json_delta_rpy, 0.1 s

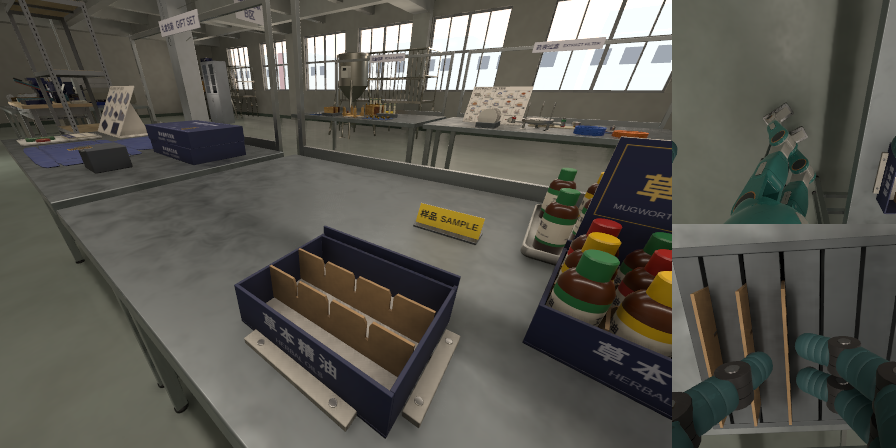R 378 -595 120, -1 -1 -100, 84 -55 0, 13, tips 0 -16 146, 12 15 147, -12 15 146. L 293 480 389, 0 0 -100, 83 -56 0, 126, tips 0 75 145, 12 -74 147, -12 -74 147. Base. Head 6 27. Camera 199 9 252, 89 9 -45, 10 -100 0

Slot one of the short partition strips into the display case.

{"right": {"position": {"x": -3.7, "y": -6.2, "z": -8.5}}}
